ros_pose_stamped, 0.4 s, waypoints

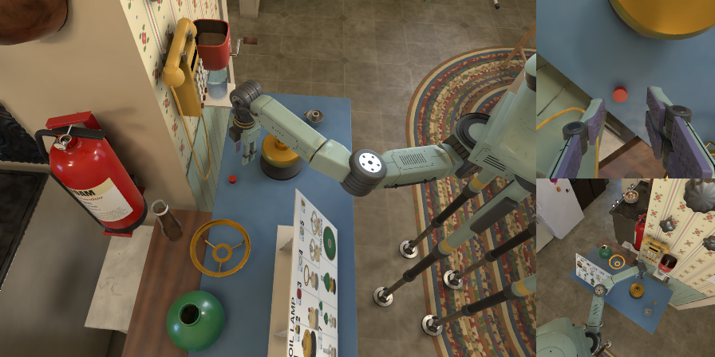R 793 316 142, 3 11 -99, -97 24 0, 42. Base. Camera 348 817 1153, 28 -41 -87, -82 -57 0
pose: {position: {x: 0.7934, y: 0.3158, z: 0.1424}, orientation: {x: -0.615, y: 0.786, z: 0.035, w: 0.048}}
gripper: {position: 0.0420}
base: {forward: 0.0000, left: 0.0000, turn_left: 0.000}

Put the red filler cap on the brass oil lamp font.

pose: {position: {x: 0.8153, y: 0.3422, z: 0.0908}, orientation: {x: -0.701, y: 0.705, z: 0.072, w: 0.074}}
base: {forward: -0.0001, left: 0.0001, turn_left: 0.000}
